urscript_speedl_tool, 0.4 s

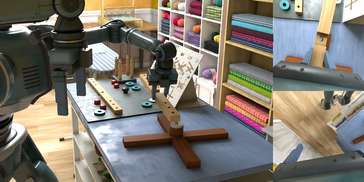R -140 274 736, 0 100 0, 17 0 99, 110. L 91 485 1341, -8 94 33, 98 1 19, 36. Base. Camera 634, 0 33 95, 100 0 0

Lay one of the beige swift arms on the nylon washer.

speedl(in_tool([0.000, 0.000, 0.000, 0.00, 0.00, 0.00]), a=5) # right
rq_move(0) # right
speedl(in_tool([-0.201, 0.068, -0.104, 0.00, 0.00, 0.00]), a=5) # left
rq_move(255) # left
set_base([0.000, 0.000, 0.000])
